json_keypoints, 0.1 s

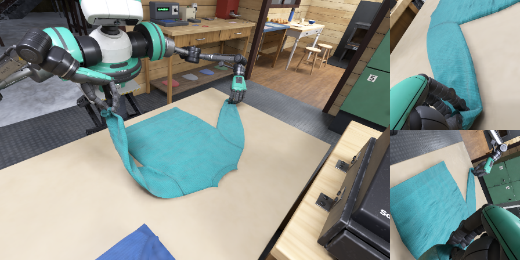R 470 -225 992, 41 6 -91, -17 99 -2, 0, tips 10 49 120, 20 55 126, 3 59 127, -12 49 122, -28 51 110. L 511 436 816, 1 -1 -100, -66 75 -2, 0, tips 18 -49 121, 30 -55 126, 4 -53 125, -12 -49 122, -27 -51 109. Base. Camera 999 -430 1331, -51 61 -61, 71 69 9
{"right": {"points": [420.7, -231.7, 1101.4, 471.3, -234.9, 992.2, 467.9, -215.2, 991.9], "thumb": [9.7, 48.8, 120.3], "index": [20.4, 55.1, 125.7], "middle": [2.7, 59.0, 127.4], "ring": [-12.5, 48.8, 122.1], "little": [-27.8, 50.7, 109.5]}, "left": {"points": [510.1, 438.0, 935.5, 504.4, 443.9, 815.4, 517.5, 428.8, 815.7], "thumb": [17.9, -48.9, 120.7], "index": [30.2, -55.1, 125.7], "middle": [3.6, -53.5, 124.7], "ring": [-12.3, -49.1, 121.8], "little": [-27.4, -51.0, 109.2]}, "base": [0.0, 0.0, 0.000]}

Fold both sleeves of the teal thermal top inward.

{"right": {"points": [409.2, -193.7, 1097.3, 466.4, -199.7, 991.5, 461.5, -180.4, 989.6], "thumb": [19.2, 73.1, 106.7], "index": [19.5, 36.0, 116.7], "middle": [5.0, 44.9, 120.4], "ring": [-12.4, 48.4, 122.0], "little": [-27.7, 51.2, 109.5]}, "left": {"points": [510.2, 438.4, 931.8, 504.1, 444.5, 811.7, 517.2, 429.4, 811.9], "thumb": [19.6, -72.3, 107.2], "index": [20.0, -37.1, 116.8], "middle": [5.0, -45.8, 120.8], "ring": [-12.3, -49.9, 121.8], "little": [-27.3, -51.8, 109.2]}, "base": [0.0, -0.2, 0.000]}
